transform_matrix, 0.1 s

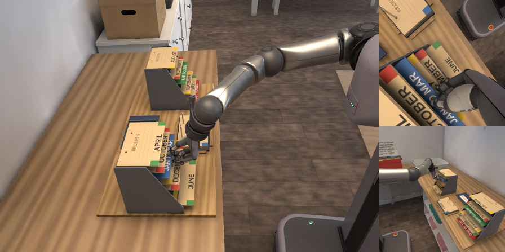R 614 127 920, 88 8 -47, -47 -5 -88, 0, tips 13 33 105, 20 45 106, 5 45 106, -8 33 55. Base. Camera 433 758 1561, 15 -76 -64, -99 -14 -6
matrix: 0.096 -0.467 0.879 0.614 -0.995 -0.048 0.083 0.127 0.003 -0.883 -0.469 0.920; gripper: 0.000; thumb: 0.013 0.033 0.105; index: 0.020 0.045 0.106; middle: 0.005 0.045 0.106; ring: -0.008 0.033 0.055
base: 0.000 0.000 0.000

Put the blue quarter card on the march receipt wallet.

matrix: 0.096 -0.448 0.889 0.609 -0.995 -0.045 0.084 0.127 0.002 -0.893 -0.451 0.921; thumb: 0.016 0.056 0.094; index: 0.018 0.036 0.101; middle: 0.004 0.036 0.100; ring: -0.008 0.034 0.053
